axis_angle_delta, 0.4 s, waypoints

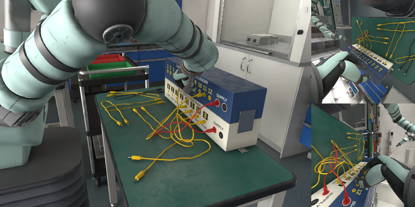R 546 -134 213, 54 24 -80, -36 93 3, 8, tips 13 24 104, 13 54 105, 5 36 62. L 463 349 403, 64 28 -71, 0 93 37, 8, tips 12 -25 104, 13 -54 105, 6 -37 63. Base. Camera 218 -733 458, 31 87 -39, 94 -34 -1

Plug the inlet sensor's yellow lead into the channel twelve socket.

right position: -5.8 -0.5 -0.1; rotation: -0.07 0.07 0.99 25.3; gripper: 0.9; thumb: 0.0 0.0 0.0; index: 0.0 0.0 0.0; middle: 0.0 0.0 0.0
left position: 0.0 0.0 0.0; gripper: 0.9; thumb: 0.0 0.1 0.0; index: 0.0 0.0 0.0; middle: 0.0 0.0 -0.1
